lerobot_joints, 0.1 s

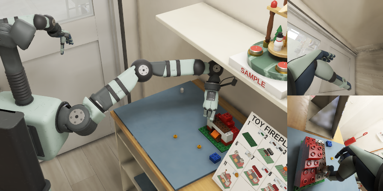R joints 124 33 -59 49 7 -93 108, 301 -678 106, -1 -1 -100, -100 0 1, 17, tips 14 19 90, 14 60 92, 5 37 62, -8 34 55. L joints 155 10 53 93 57 -26 -8, 517 58 233, 0 0 -100, -100 0 0, 81, tips 13 10 103, 18 -89 104, 3 -89 105, -11 -90 102. Torso joints 647. Base. Camera -806 -761 1063, 75 25 -61, 28 -96 -5
{"right_j1.pos": 123.8, "right_j2.pos": 32.9, "right_j3.pos": -59.1, "right_j4.pos": 49.0, "right_j5.pos": 7.4, "right_j6.pos": -93.0, "right_j7.pos": 108.4, "right_grip.pos": 21, "right_thumb_x.pos": 14.0, "right_thumb_y.pos": 18.9, "right_thumb_z.pos": 90.4, "right_index_x.pos": 13.9, "right_index_y.pos": 60.0, "right_index_z.pos": 91.6, "right_middle_x.pos": 5.2, "right_middle_y.pos": 36.9, "right_middle_z.pos": 62.1, "right_ring_x.pos": -8.0, "right_ring_y.pos": 33.7, "right_ring_z.pos": 55.4, "left_j1.pos": 155.0, "left_j2.pos": 9.8, "left_j3.pos": 52.8, "left_j4.pos": 93.3, "left_j5.pos": 56.6, "left_j6.pos": -25.7, "left_j7.pos": -8.1, "left_grip.pos": 100, "left_thumb_x.pos": 12.6, "left_thumb_y.pos": 10.3, "left_thumb_z.pos": 103.3, "left_index_x.pos": 17.8, "left_index_y.pos": -89.0, "left_index_z.pos": 104.3, "left_middle_x.pos": 3.4, "left_middle_y.pos": -89.5, "left_middle_z.pos": 105.3, "left_ring_x.pos": -10.6, "left_ring_y.pos": -90.1, "left_ring_z.pos": 102.1, "t1.pos": 647.4, "forward.pos": 0.0, "left.pos": 0.0, "turn_left.pos": 0.0}

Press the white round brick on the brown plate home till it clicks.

{"right_j1.pos": 124.8, "right_j2.pos": 32.4, "right_j3.pos": -60.9, "right_j4.pos": 47.8, "right_j5.pos": 7.1, "right_j6.pos": -95.2, "right_j7.pos": 107.3, "right_grip.pos": 22, "right_thumb_x.pos": 13.1, "right_thumb_y.pos": 18.0, "right_thumb_z.pos": 91.3, "right_index_x.pos": 14.1, "right_index_y.pos": 60.4, "right_index_z.pos": 91.6, "right_middle_x.pos": 5.2, "right_middle_y.pos": 37.0, "right_middle_z.pos": 61.4, "right_ring_x.pos": -8.0, "right_ring_y.pos": 33.7, "right_ring_z.pos": 55.5, "left_j1.pos": 155.1, "left_j2.pos": 10.1, "left_j3.pos": 52.8, "left_j4.pos": 93.5, "left_j5.pos": 56.6, "left_j6.pos": -25.7, "left_j7.pos": -8.1, "left_grip.pos": 100, "left_thumb_x.pos": 12.6, "left_thumb_y.pos": 10.3, "left_thumb_z.pos": 103.3, "left_index_x.pos": 17.8, "left_index_y.pos": -89.0, "left_index_z.pos": 104.3, "left_middle_x.pos": 3.4, "left_middle_y.pos": -89.5, "left_middle_z.pos": 105.3, "left_ring_x.pos": -10.6, "left_ring_y.pos": -90.1, "left_ring_z.pos": 102.1, "t1.pos": 647.6, "forward.pos": 0.0, "left.pos": 0.0, "turn_left.pos": 0.0}
